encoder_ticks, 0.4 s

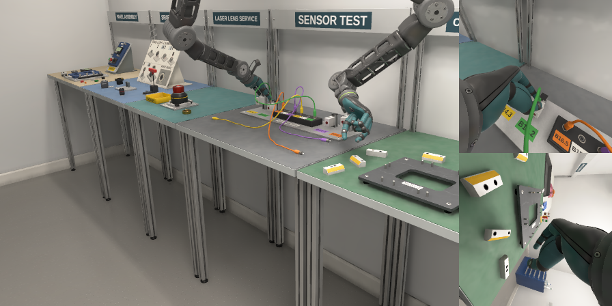R joints 32 40 -111 97 -107 91 -22, 0 -248 97, -79 17 -59, -22 -98 0, 15, tips 15 26 124, 15 68 125, 7 43 74, -10 40 66. L joints 4 30 -31 74 25 -15 59, 522 229 88, 21 -56 -80, -93 -37 2, 1, tips 15 -35 124, 16 -57 126, 7 -45 63, -10 -43 55. Torso joints 674. Base. Camera -1339 -510 539, 84 43 -34, 44 -90 -6
2409,2505,780,3149,833,3089,1796,15,15,26,124,15,68,125,7,43,74,-10,40,66,2091,2390,1692,2893,2333,1877,2717,1,15,-35,124,16,-57,126,7,-45,63,-10,-43,55,674,0,0,2048

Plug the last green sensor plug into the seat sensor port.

2408,2506,780,3150,832,3089,1796,15,15,26,124,15,68,125,7,44,74,-10,40,66,2094,2387,1686,2877,2336,1889,2714,0,17,-52,119,19,-41,120,7,-45,63,-10,-42,56,674,0,0,2048
